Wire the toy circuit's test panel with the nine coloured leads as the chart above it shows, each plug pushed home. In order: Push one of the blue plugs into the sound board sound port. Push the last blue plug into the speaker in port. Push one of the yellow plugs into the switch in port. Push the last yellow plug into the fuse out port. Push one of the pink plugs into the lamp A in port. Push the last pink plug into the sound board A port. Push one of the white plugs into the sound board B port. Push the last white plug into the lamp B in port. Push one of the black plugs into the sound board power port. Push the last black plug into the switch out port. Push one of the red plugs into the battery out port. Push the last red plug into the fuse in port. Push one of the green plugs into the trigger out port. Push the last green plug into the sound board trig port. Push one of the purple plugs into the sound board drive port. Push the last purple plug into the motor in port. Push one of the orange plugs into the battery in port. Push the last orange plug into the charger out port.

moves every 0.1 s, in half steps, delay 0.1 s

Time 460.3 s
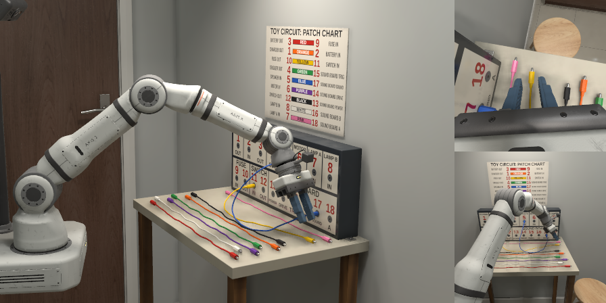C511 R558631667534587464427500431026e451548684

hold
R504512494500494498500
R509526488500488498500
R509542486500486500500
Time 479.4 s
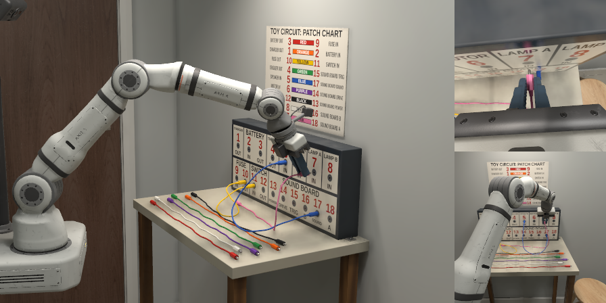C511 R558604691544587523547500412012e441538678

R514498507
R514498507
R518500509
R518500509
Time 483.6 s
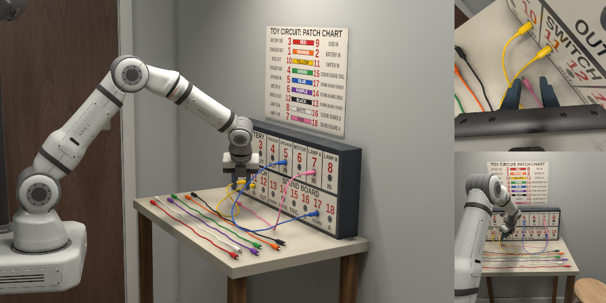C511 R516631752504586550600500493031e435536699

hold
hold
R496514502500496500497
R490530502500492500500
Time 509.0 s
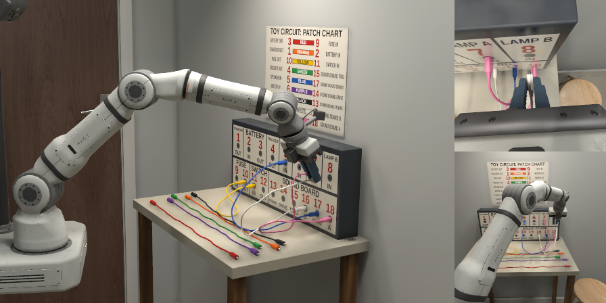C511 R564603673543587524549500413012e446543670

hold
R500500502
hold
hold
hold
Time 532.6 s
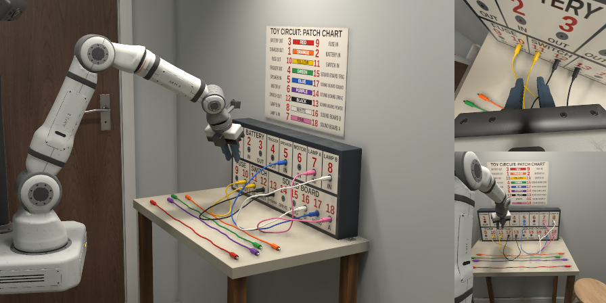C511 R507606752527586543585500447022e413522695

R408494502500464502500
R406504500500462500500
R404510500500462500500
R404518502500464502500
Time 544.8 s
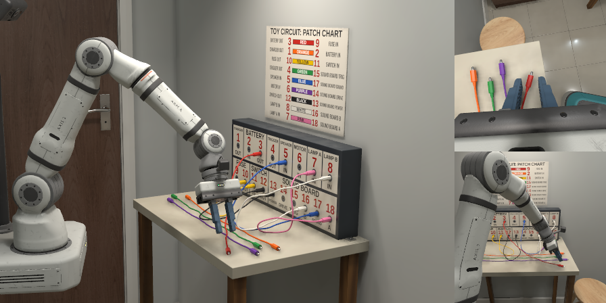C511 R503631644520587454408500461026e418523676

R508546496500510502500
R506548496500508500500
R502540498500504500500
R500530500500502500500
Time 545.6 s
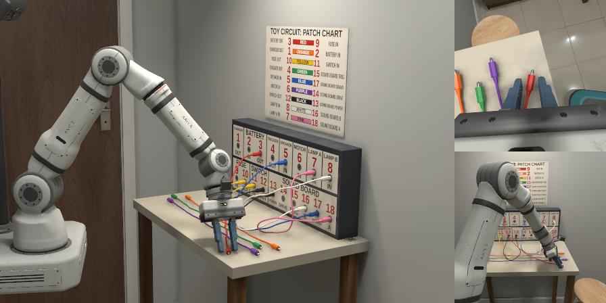C511 R505643643516586452405500468026e428529676

hold
R496502498
hold
hold
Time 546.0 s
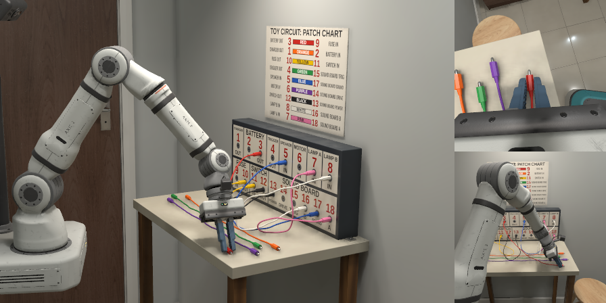C511 R505643643516586452405500468012e428529676

hold
hold
hold
hold
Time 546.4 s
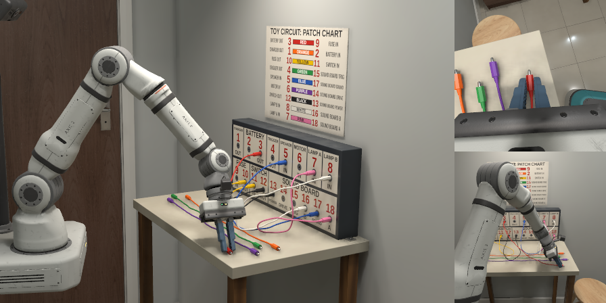C511 R505643643516586452405500468012e428529676

hold
hold
R498500500500498502500
R498484502500494502500
R498464510500488500500
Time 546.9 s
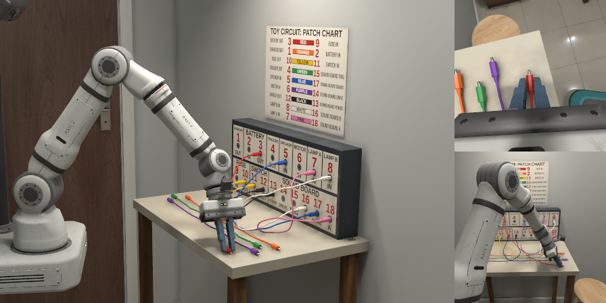C511 R505643643516586452406499467012e428528676

R497444532500478500500
R495438556500472500500
R492446578500472500500
R492456590500474500500
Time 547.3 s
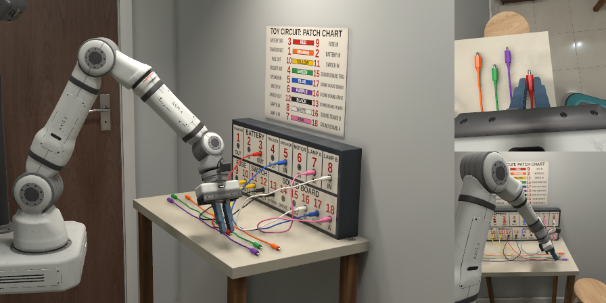C511 R504631652524586456413500452012e419523678

R493464598502474500500
R497466598502474500500
R499468598500472502500
R499470600500470502500
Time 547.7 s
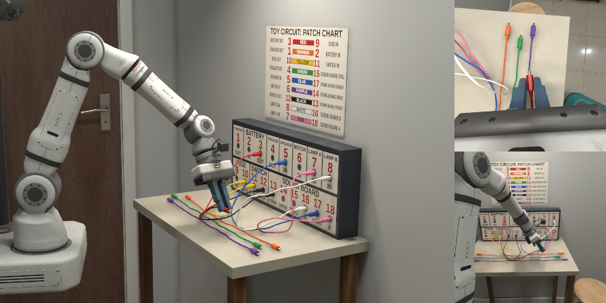C511 R503623673533586461424500435012e410519684

R501470600502470500500
R501468598502470500500
R503468598502468500500
R503470600502468500500
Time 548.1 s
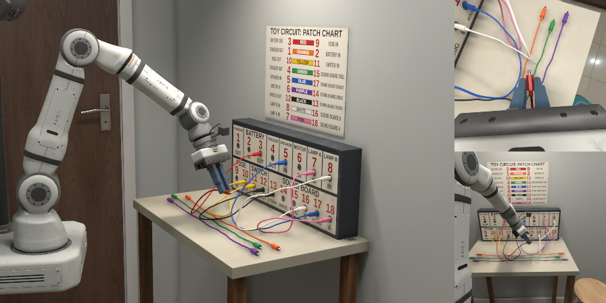C511 R503617695540586470441499419012e404518688

R503470600500466500500
R503472600500466500500
R503474600502466500500
R501480600502466500500
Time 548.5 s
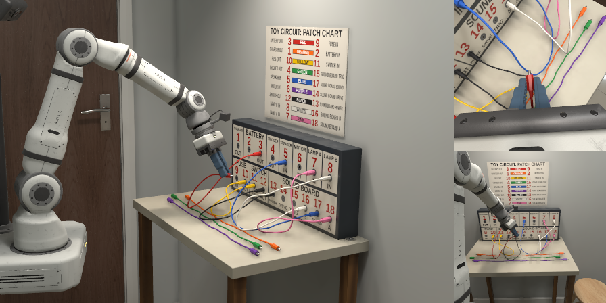C511 R503610717546586481463499407012e402517692

R499484602500466500500
R499490604500466500500
R497500604502466500500
R495510602502466500500
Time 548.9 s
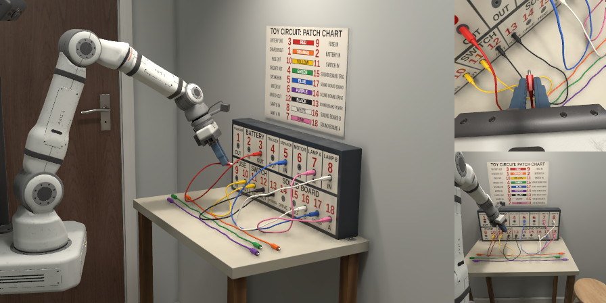C511 R503607739550586493488499401012e402518697

R491520600502468500500
R490534596500468500500
R488548592500470500500
R486558585502472500500
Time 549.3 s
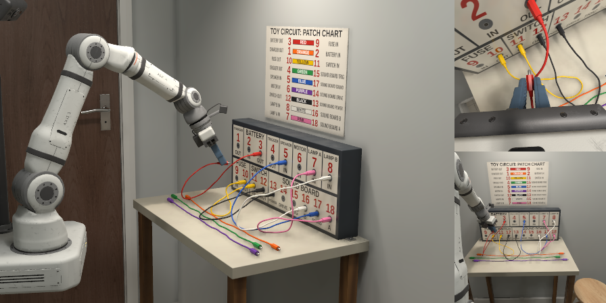C511 R501613761550587505512499401012e406521705

R490562582502472500500
R496562578502472500500
R509558574502470500500
R521548567502472500500
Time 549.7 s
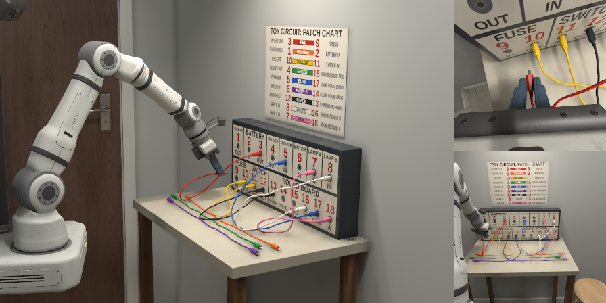C511 R500626779547587516532499405012e412527714

R528530547500478500500
R527516527500484500500
R516504511
hold
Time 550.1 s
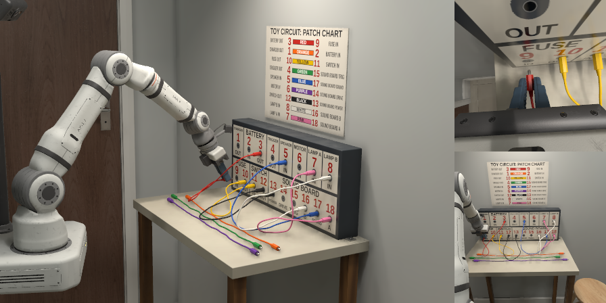C511 R505632788544587523546499411012e420534721

hold
hold
hold
R506500502
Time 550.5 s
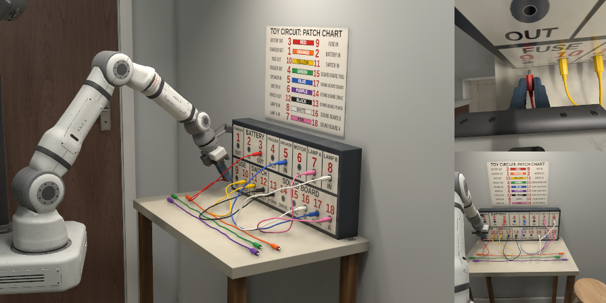C511 R505632788545587523546500411012e420534721

R512500507502498500500
R514500507
R514500507
R514498509
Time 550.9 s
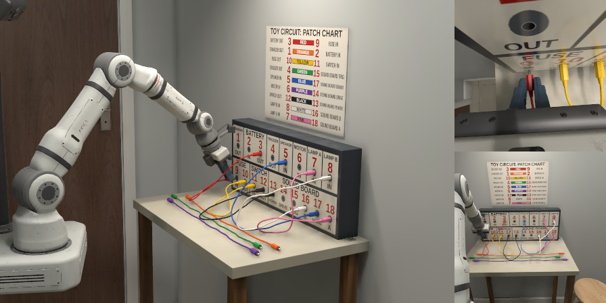C511 R508632789544586524547500412012e421535722

R516500509
R518500509
R518500509
R518500509
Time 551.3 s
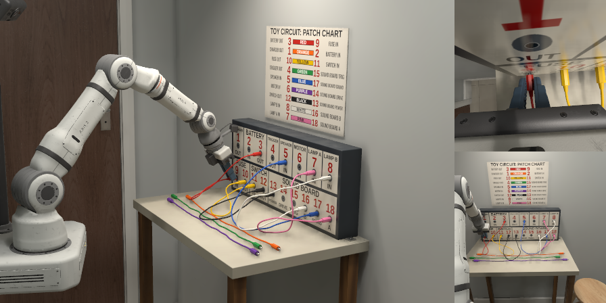C511 R509632790543587523547500412012e423537723

hold
hold
hold
R504500500
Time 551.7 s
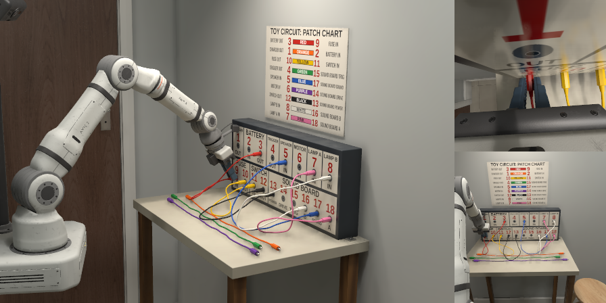C511 R510632791543587523547500412012e424537723

R498500498
hold
hold
R498500498500500500510
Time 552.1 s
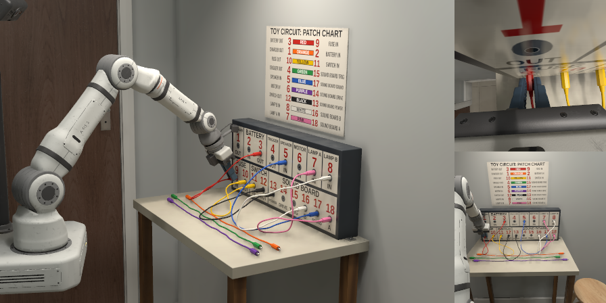C511 R510632791544586524547500412012e423537723

hold
hold
hold
R498498498
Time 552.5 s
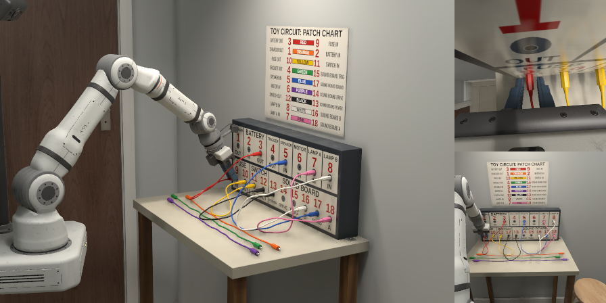C511 R510632790544586524547500412022e423537723

R492486496500494500500
R484468493500488500500
R478452489500480500500
R473442487500472500500
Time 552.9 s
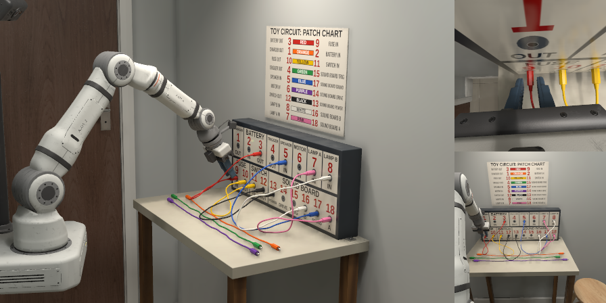C511 R508628789543586527553500415022e421534721

R473438487500466500500
R474438491500464500500
R476446493500464500500
R476450493500464500500
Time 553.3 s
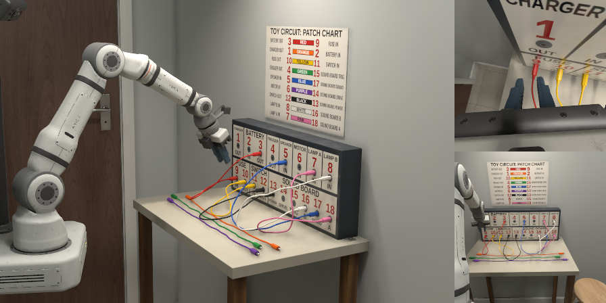C511 R502615787535586537572500431022e415528713

R474458493500464502500
R472466491500462502500
R469476489500462500500
R465482486500464500500
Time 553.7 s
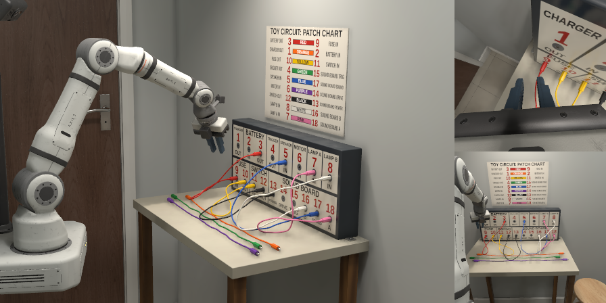C511 R496606785523586545589500454022e412524708

R463492486500464500500
R461500484500464500500
R457508482500464500500
R455512480500464500500
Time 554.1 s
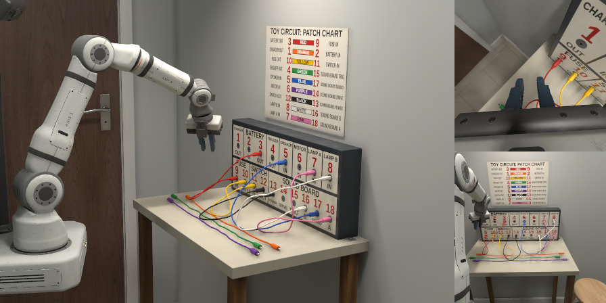C511 R487605782511586550598500479022e410522704

R451518480500464502500
R447526478500462502500
R443536477498462500500
R439546475500464500500
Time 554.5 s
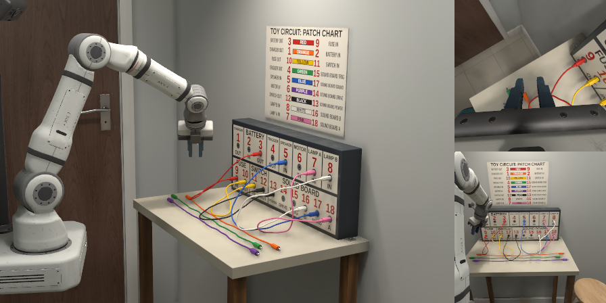C511 R476610777496586550600500507022e408521702

R437556475500464500500
R441562477500464500500
R455560484500468502500
R470554489498472502500
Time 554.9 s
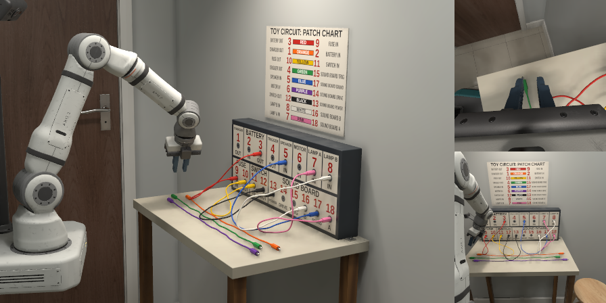C511 R464622772484586548594500533022e408521701

R486542493498478500500
R494528498500486500500
R498514498500494500500
R500502498500498500500
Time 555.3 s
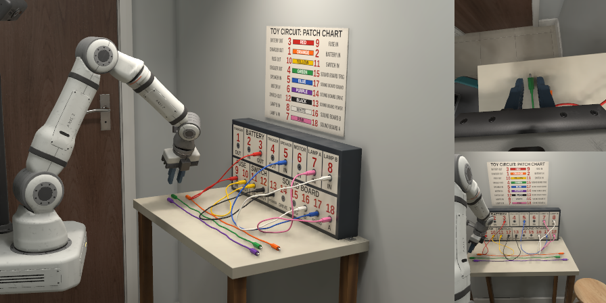C511 R461631771477586544589500546022e412524704

hold
hold
R500516502
R498534502
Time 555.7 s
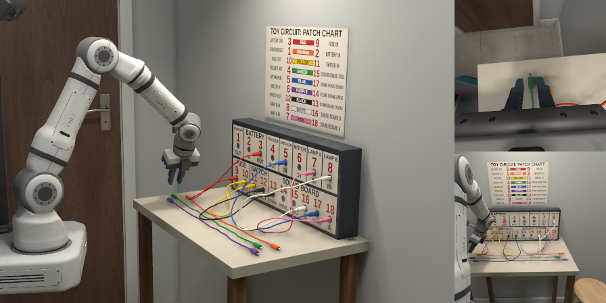C511 R461631771477586544588500547022e413524705

R498548500
R498548500500498500500
R500540500
R500530500
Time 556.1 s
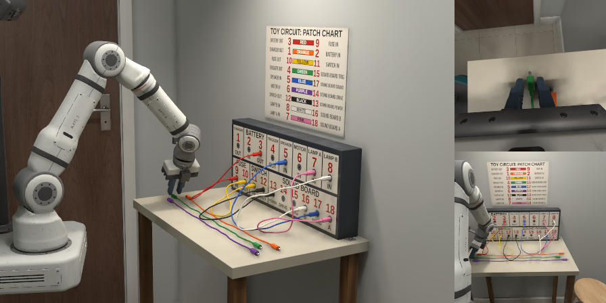C511 R460641771476586544588500547022e417527708

R500516498
hold
hold
R500502500498500500478
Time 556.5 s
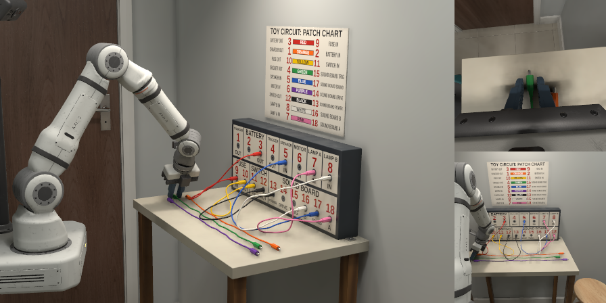C511 R461643771476586545588500547021e419528709

hold
hold
hold
hold
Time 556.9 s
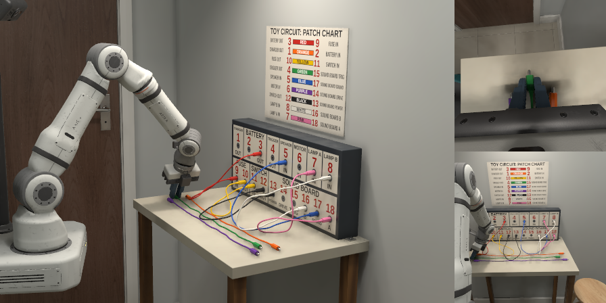C511 R461643771476587544588500548012e419528709

hold
hold
hold
R496484496500502500500
R494464490500504500500
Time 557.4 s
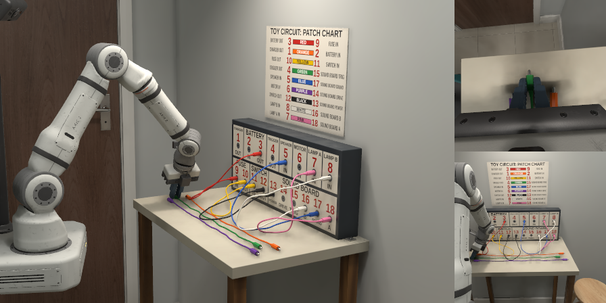C511 R461643771476587544588500547011e419528709

R491440478500512500500
R486426463500518502500
R480420447500524500500
R477424437500530500500
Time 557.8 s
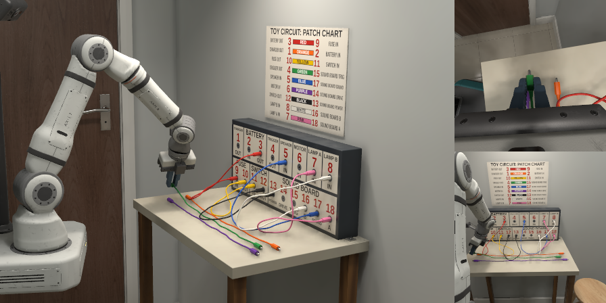C511 R458630765481587546593500538011e410522702

R473428433500532500500
R475432429498534500500
R481432427498536502500
R491434428500536502500
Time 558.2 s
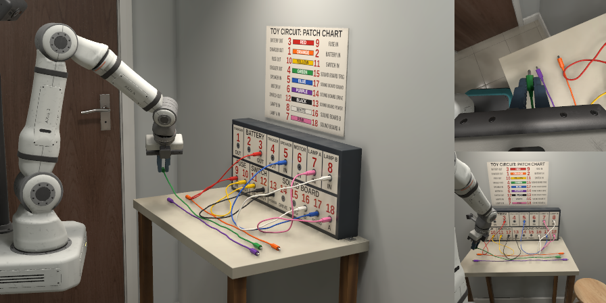C511 R453614750494587550599500513011e389514687

R509438430500534500500
R527444439498532500500
R552458452498530500500
R576470467500528500500
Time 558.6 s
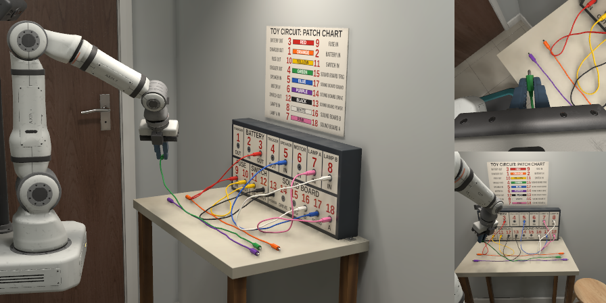C511 R456601736506586550599500488011e373513679

R591484480500530500500
R599492489498534500500
R602498495498536500500
R604504499500538498500
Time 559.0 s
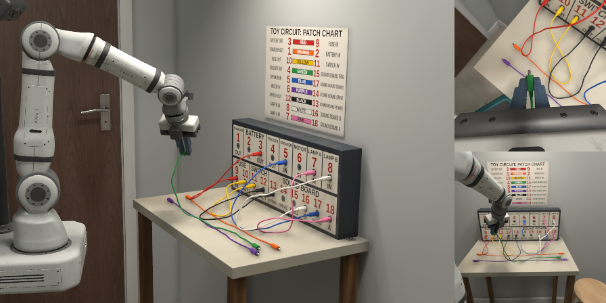C511 R476598731517587547594500465011e381513681

R604508503500538498500
R604508507500538498500
R604510509500538498500
R604512511500538498500
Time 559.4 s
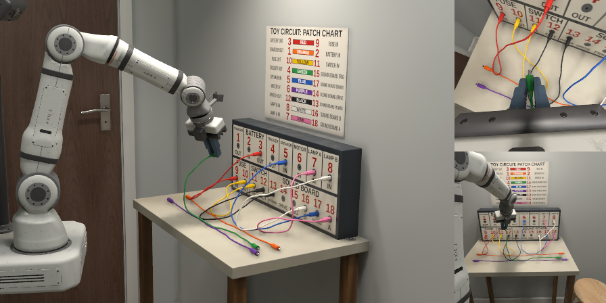C511 R498599732530587540580500440011e395515685

R602512513500538498500
R601512517500536498500
R593512518500534498500
R581510520500532498500
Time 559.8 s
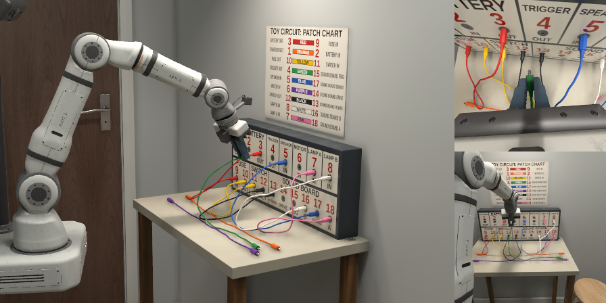C511 R520602735539587531561501420011e411520690

R559508519500524498500
R537506516500514500500
R518502509500506500500
R506500504
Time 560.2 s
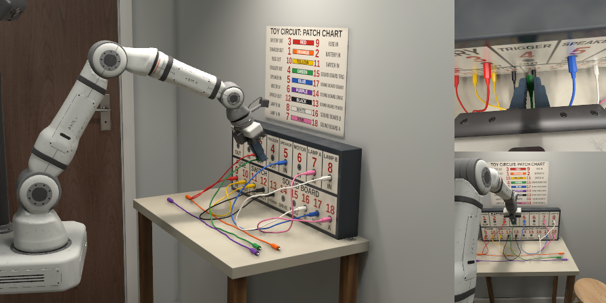C511 R532603738544587524548501412011e421526695

hold
hold
hold
hold
